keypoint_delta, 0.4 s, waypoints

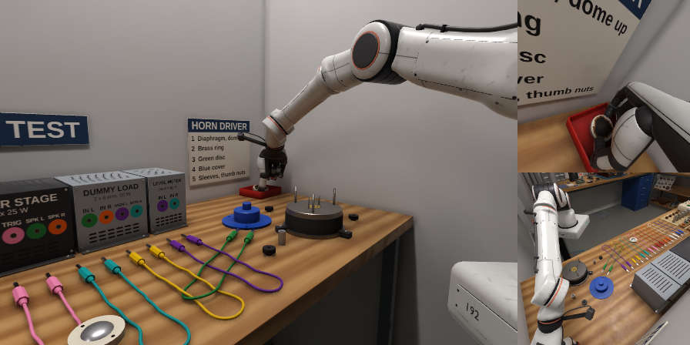R 10 215 1067, -15 98 12, 7 -11 99, 31, tips 23 30 158, 23 101 158, 9 64 89, -14 60 80, -31 59 73. Base. Camera 1038, 0 14 99, 100 0 0

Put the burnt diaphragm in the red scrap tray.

R500508501503499514500503482t499505499i501496499m500500500r500500500l501500500 B500500500
